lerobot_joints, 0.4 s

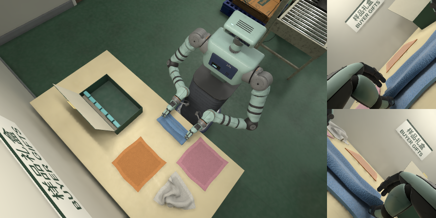R joints 21 24 -44 114 -11 -80 87, 499 -105 32, 55 -3 -84, 84 -5 55, 33, tips 12 17 104, 18 62 105, 3 62 105. L joints 28 34 -49 113 -5 -74 91, 515 108 32, 54 -3 -84, -84 6 -54, 33, tips 12 -16 105, 18 -62 105, 3 -62 106. Torso joints 237. Base. Camera 949 142 1257, -35 -22 -91, -65 75 7
{"right_j1.pos": 21.4, "right_j2.pos": 24.0, "right_j3.pos": -43.5, "right_j4.pos": 113.8, "right_j5.pos": -11.0, "right_j6.pos": -80.2, "right_j7.pos": 87.0, "right_grip.pos": 41, "right_thumb_x.pos": 12.4, "right_thumb_y.pos": 16.9, "right_thumb_z.pos": 104.4, "right_index_x.pos": 18.1, "right_index_y.pos": 62.2, "right_index_z.pos": 105.1, "right_middle_x.pos": 3.2, "right_middle_y.pos": 62.1, "right_middle_z.pos": 105.3, "left_j1.pos": 28.4, "left_j2.pos": 33.8, "left_j3.pos": -49.0, "left_j4.pos": 113.0, "left_j5.pos": -4.8, "left_j6.pos": -74.4, "left_j7.pos": 90.7, "left_grip.pos": 41, "left_thumb_x.pos": 12.2, "left_thumb_y.pos": -16.4, "left_thumb_z.pos": 104.9, "left_index_x.pos": 17.9, "left_index_y.pos": -62.3, "left_index_z.pos": 105.3, "left_middle_x.pos": 3.1, "left_middle_y.pos": -61.9, "left_middle_z.pos": 105.7, "t1.pos": 236.8, "forward.pos": 0.0, "left.pos": 0.0, "turn_left.pos": 0.0}

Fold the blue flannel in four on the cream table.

{"right_j1.pos": 24.9, "right_j2.pos": 24.4, "right_j3.pos": -37.5, "right_j4.pos": 115.5, "right_j5.pos": 12.2, "right_j6.pos": -86.7, "right_j7.pos": 76.0, "right_grip.pos": 57, "right_thumb_x.pos": 12.3, "right_thumb_y.pos": 8.0, "right_thumb_z.pos": 104.4, "right_index_x.pos": 18.1, "right_index_y.pos": 70.6, "right_index_z.pos": 105.2, "right_middle_x.pos": 3.1, "right_middle_y.pos": 70.6, "right_middle_z.pos": 105.3, "left_j1.pos": 33.4, "left_j2.pos": 36.0, "left_j3.pos": -46.2, "left_j4.pos": 114.8, "left_j5.pos": 19.4, "left_j6.pos": -81.6, "left_j7.pos": 82.8, "left_grip.pos": 55, "left_thumb_x.pos": 13.2, "left_thumb_y.pos": -8.7, "left_thumb_z.pos": 104.9, "left_index_x.pos": 18.0, "left_index_y.pos": -70.0, "left_index_z.pos": 105.4, "left_middle_x.pos": 3.0, "left_middle_y.pos": -70.4, "left_middle_z.pos": 105.8, "t1.pos": 236.8, "forward.pos": 0.0, "left.pos": 0.0, "turn_left.pos": 0.0}
